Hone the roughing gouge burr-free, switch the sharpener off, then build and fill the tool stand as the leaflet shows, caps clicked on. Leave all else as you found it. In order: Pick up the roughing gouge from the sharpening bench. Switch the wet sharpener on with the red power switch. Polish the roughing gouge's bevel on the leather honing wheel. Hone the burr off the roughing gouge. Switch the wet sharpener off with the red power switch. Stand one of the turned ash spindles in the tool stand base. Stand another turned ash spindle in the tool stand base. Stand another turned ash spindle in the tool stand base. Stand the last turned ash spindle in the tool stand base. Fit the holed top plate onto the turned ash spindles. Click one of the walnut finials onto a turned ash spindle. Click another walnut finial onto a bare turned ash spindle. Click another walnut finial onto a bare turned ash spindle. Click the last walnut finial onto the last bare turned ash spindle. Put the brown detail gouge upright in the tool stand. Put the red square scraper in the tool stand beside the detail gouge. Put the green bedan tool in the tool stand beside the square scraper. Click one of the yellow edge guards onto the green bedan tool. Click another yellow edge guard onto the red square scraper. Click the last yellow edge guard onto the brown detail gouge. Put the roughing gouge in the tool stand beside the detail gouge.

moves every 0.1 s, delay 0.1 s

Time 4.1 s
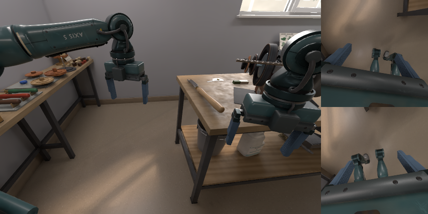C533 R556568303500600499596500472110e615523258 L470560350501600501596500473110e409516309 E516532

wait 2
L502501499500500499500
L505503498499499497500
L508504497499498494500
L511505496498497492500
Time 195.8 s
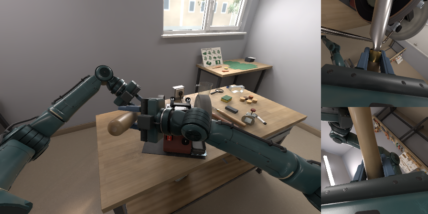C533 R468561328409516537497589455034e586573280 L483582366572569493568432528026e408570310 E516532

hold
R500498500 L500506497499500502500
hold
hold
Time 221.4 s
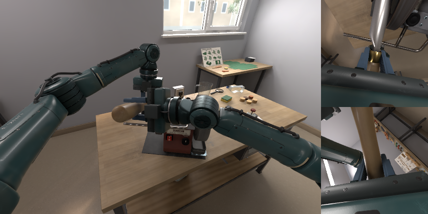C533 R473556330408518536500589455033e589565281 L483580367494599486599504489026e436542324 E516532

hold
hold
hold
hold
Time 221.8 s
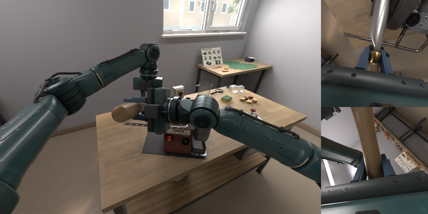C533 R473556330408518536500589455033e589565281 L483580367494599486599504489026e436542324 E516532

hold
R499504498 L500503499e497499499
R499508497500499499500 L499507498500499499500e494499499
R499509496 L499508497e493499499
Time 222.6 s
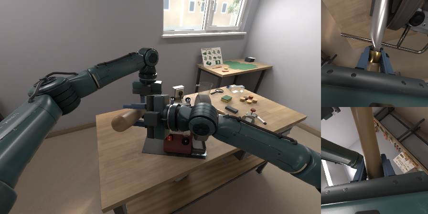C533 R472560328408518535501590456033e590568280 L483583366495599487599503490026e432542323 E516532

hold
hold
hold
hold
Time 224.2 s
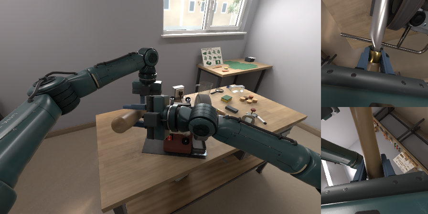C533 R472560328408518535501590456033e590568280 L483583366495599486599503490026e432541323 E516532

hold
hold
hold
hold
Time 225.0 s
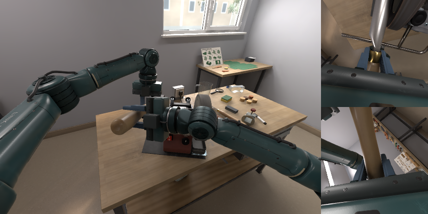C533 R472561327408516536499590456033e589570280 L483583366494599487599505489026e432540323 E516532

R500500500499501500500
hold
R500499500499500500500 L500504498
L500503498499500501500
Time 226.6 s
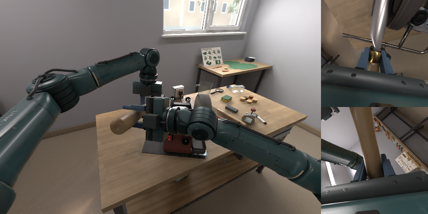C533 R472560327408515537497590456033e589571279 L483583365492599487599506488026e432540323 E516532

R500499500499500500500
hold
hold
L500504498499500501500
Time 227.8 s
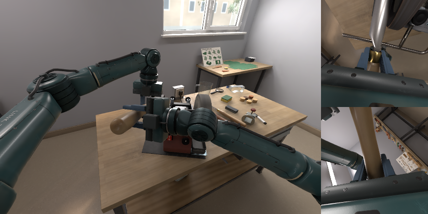C533 R472560327409514538496590456033e589572279 L483583365491599487599507487026e433540323 E516532

R500499500499500500500
hold
hold
R500500500
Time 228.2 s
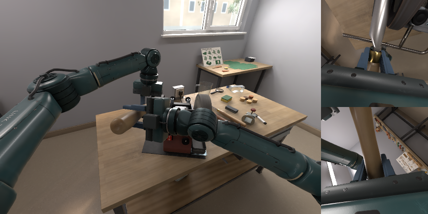C533 R472560328409514538496590456033e589572279 L483583365491599487599507487026e433539323 E516532

L500504498500501501500
hold
R500499500499500500500
hold
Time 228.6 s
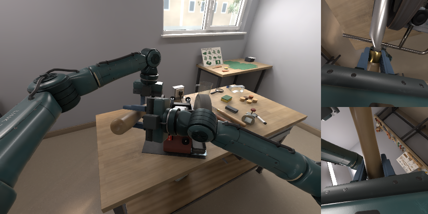C533 R472560328409514538495590456033e589572279 L483583366491599487599508487026e433539323 E516532

R500499500499500500500
hold
hold
L499503498499500501500
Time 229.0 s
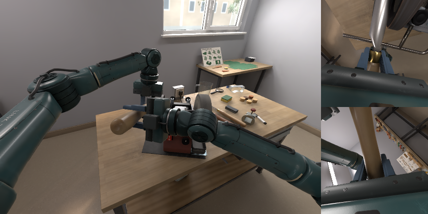C533 R472560328409514538495590456033e589572279 L483583366491599487599508487026e433539323 E516532

hold
hold
hold
hold
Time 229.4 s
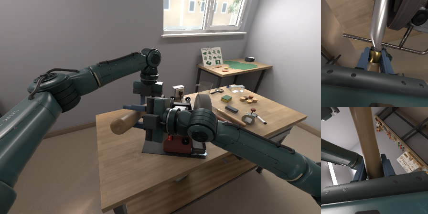C533 R472560328409514538495590456033e589572279 L483583366490599487599508487026e433539323 E516532

hold
hold
hold
hold
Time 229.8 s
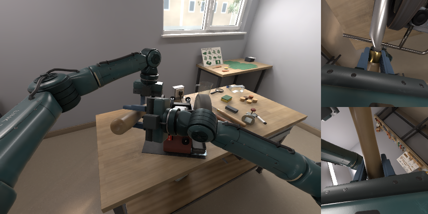C533 R472560328409514538495589456033e589572279 L483583365490599487599508487026e433539323 E516532

hold
hold
hold
hold
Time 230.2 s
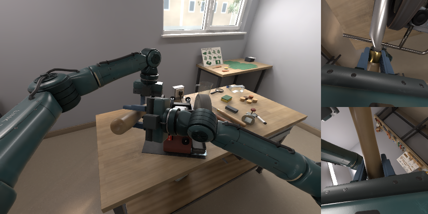C533 R472560328409514538495589455033e589572279 L483583365490599487599508487026e433539323 E516532

hold
hold
hold
hold
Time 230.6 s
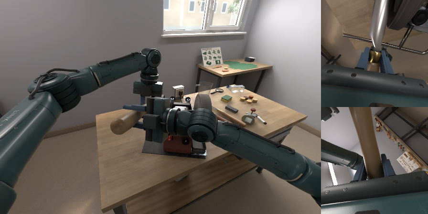C533 R472560328409514538495589455033e589572279 L483583365490599487599508487026e433539323 E516532

hold
hold
R500500499500500501500 L499504497500501501500
R500501498 L499505496500501502500
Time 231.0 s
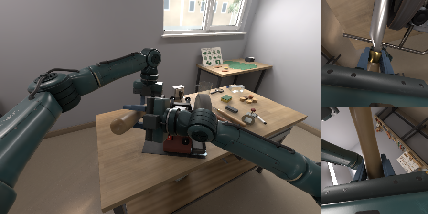C533 R472561327409513538494589456033e589573279 L483583365490599487599508487026e433539323 E516532

R500500499500501501500
L499505497
hold
hold
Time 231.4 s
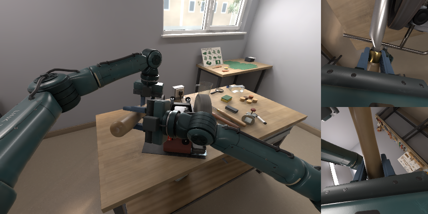C533 R472561327409512539493590456033e588575278 L482584365489599488599509486026e433539323 E516532

hold
L499504497499500501500
hold
hold
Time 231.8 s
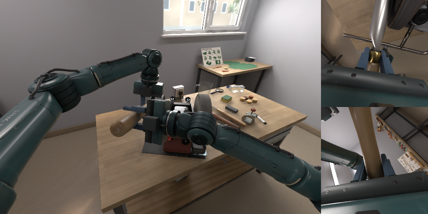C533 R472561327409512539493590456033e588575278 L482584365489599488599510486026e433539323 E516532

hold
hold
L499504498499501501500
hold
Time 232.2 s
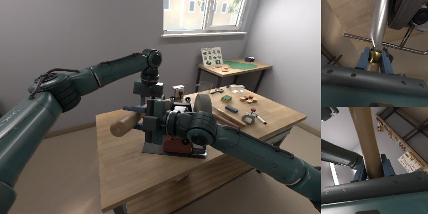C533 R472561327409512539493589456033e588575278 L482584365488599487599510486026e434539323 E516532

R500499500500500500500
hold
hold
hold
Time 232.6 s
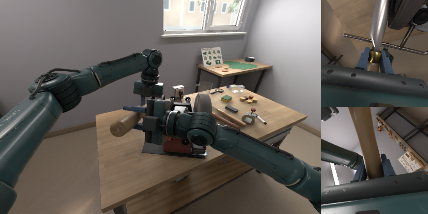C533 R472561327409512539493589456033e588575278 L482584365488598487598510486026e434539323 E516532

R500499500500500500500 L499504497500501501500
hold
hold
R500499500500500500500
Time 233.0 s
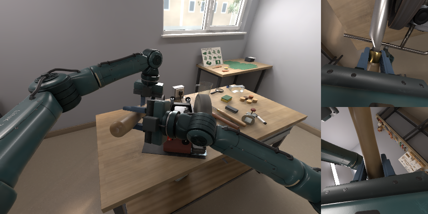C533 R472561327409511540492589456033e588576278 L482584365488598488598511486026e434539323 E516532

hold
hold
L500504498499500501500
hold
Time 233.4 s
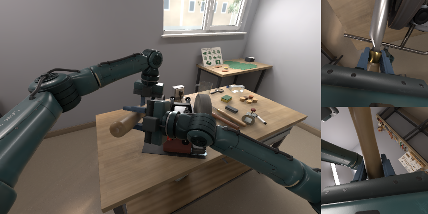C533 R472561327409511540492589456033e588576278 L482584365487598488598511485026e434539323 E516532

hold
R500499500500500500500
hold
hold
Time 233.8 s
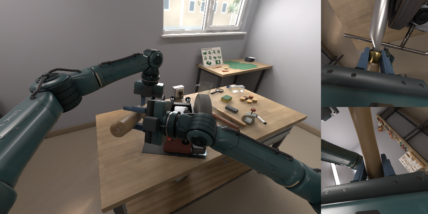C533 R472561327409511540491589456033e588576278 L482584365487598487598511485026e434539323 E516532

hold
hold
L499504498500501501500
hold
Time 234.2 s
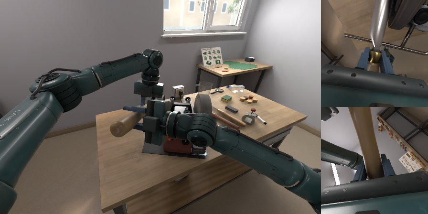C533 R472561327409511540491589456033e588576277 L482584365487598488598512485026e434539323 E516532

hold
R500499500500500500500
hold
hold
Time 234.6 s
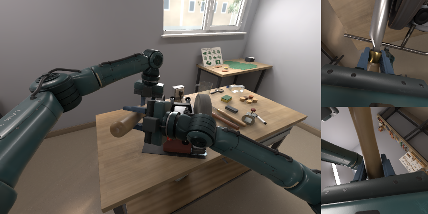C533 R472561327409510540491589456033e588577277 L482584365486598488598512485026e434539323 E516532

hold
hold
hold
hold
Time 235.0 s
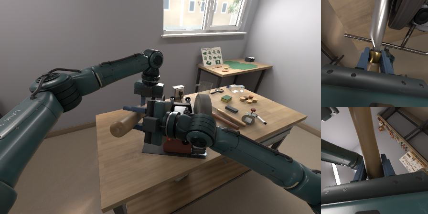C533 R472561327409510540491589456033e588577277 L482584365486598488598512485026e434539323 E516532

hold
hold
hold
hold
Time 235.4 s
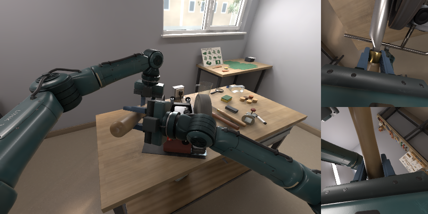C533 R472561327409510540491589456033e588577277 L482584365486598488598512485026e434539323 E516532

hold
hold
hold
hold
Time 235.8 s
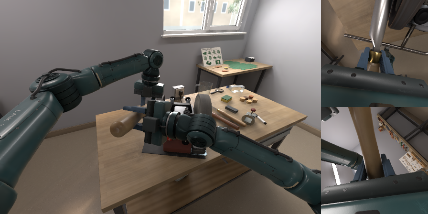C533 R472561327409510540491589456033e588577277 L482584365486598488598512485026e434539323 E516532

hold
hold
hold
hold
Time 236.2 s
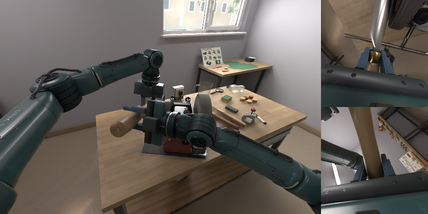C533 R472561327409510540491590456033e588577277 L482584365486598488598512485026e434539323 E516532

hold
hold
hold
R500499500499500500513
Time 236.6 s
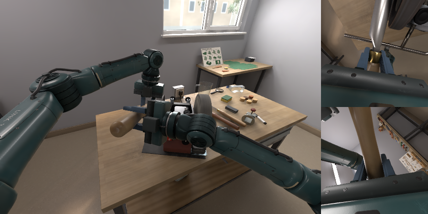C533 R472561327409510540491590456033e588577277 L482584365486598488598512485026e434539323 E516532

hold
hold
R500500499
R500498499 L500500499499501502500e502495499
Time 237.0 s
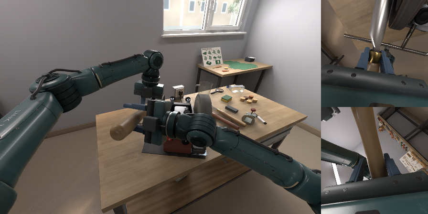C533 R472561327409510540491589456047e588577277 L482584365486598488598512485026e434540323 E516532

R501494500500499499500 L500495500500504507500e511487500
R502490501500499498500 L500491502502506512500e520483501
R503490502499499497500 L500488503502507514500e521481498
R503491502499498497500 L499486504502507514500e524480498
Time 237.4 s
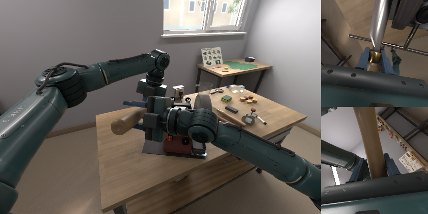C533 R472558328409513539493589456046e589572279 L482582365470595490594527478026e442534323 E516532

R502492502500498497500 L499486504503507513500e521482497
R502493502500499498500 L500489503502506512500e520485496
R501500502500499498500 L500496502501505511500e519491497
R501506502 L500503502501504508500e513497498
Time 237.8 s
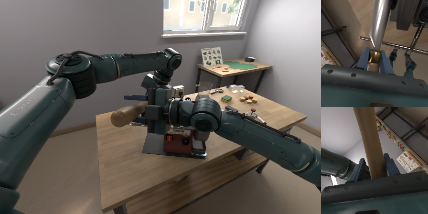C533 R473555329408516537498589455046e590567281 L482579367452588496584544470026e450528322 E516532

R501506501 L500503501501502504500
hold
hold
R500500499500500500460
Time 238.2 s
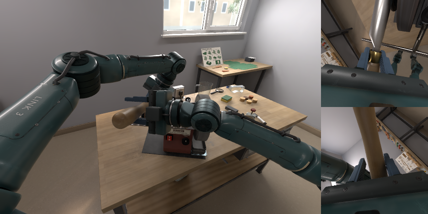C533 R473557329408516537498589455046e590567280 L482580367449586498582548469026e452527322 E516532

R500500499500500500460
R500499500500500500460
R500499500500500500466
hold
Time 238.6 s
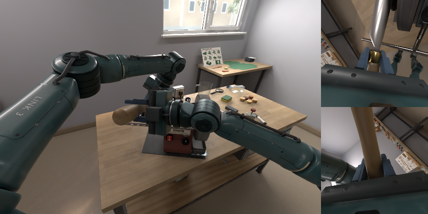C533 R473557329408516537498589455034e590567280 L482580367449586497582547468026e452527322 E516532

hold
hold
hold
hold
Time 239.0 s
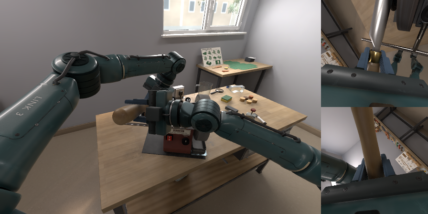C533 R474557329408517537498589455034e590567280 L482580367449586497582547468026e452528322 E516532

hold
hold
hold
hold
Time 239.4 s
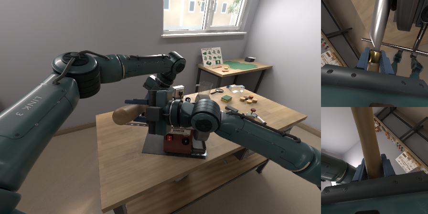C533 R474557329408517537498589455034e590567280 L482580367449586497582547468026e452528322 E516532

hold
hold
hold
hold
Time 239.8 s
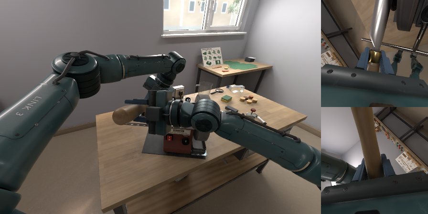C533 R473557329408517536498589455034e590567280 L482580367449586497582547468026e452528322 E516532

hold
hold
hold
R499504498 L500503498
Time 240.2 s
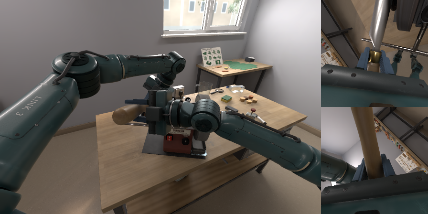C533 R473557329408517537498589455034e590567280 L482580367449586497582547468026e452527322 E516532

R499508496 L500507496e499498500
R499509496 L500508496e499496499
R500507496 L500506496e498497499
R500506496 L500505496e499499500
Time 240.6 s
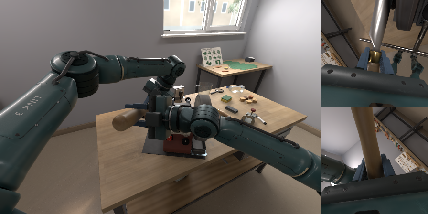C533 R473561328408516537498589455034e590570279 L482584366449586498582547468026e451527322 E516532

R499505497 L500505496e499500500
hold
hold
R500499500 L500502498
